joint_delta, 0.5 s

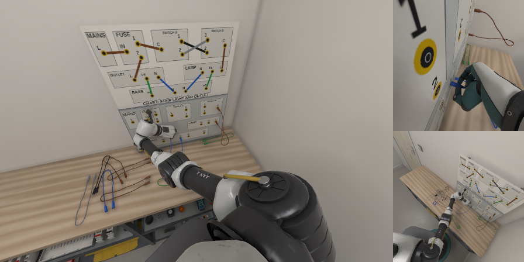R joints 49 -2 33 -47 -84 136, 623 -353 150, 41 -23 -88, -49 -87 0, 0, tips 17 37 105, 18 57 108, 7 45 63, -10 43 55, -22 42 51. Torso joints 462. Base. Head -43 43. Camera 51 -60 750, 53 -50 -68, -68 -73 0

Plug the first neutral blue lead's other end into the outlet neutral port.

R519503464498518509500t504522485i506478482m500500500r500500500l500500500 B500500500 E499500
